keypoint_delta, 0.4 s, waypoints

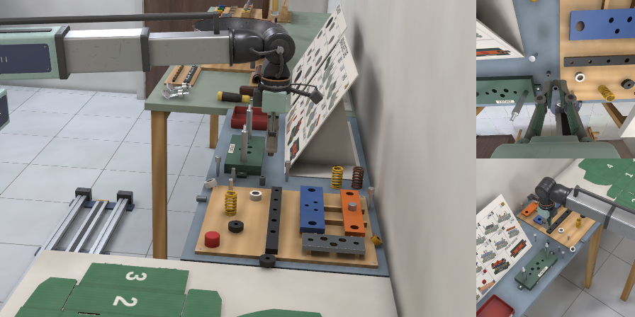R 99 573 1432, 0 100 -1, -8 -1 -100, 13. Camera 1487, 2 39 92, 100 -4 0

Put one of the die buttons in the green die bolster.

R466516636498500489500500513
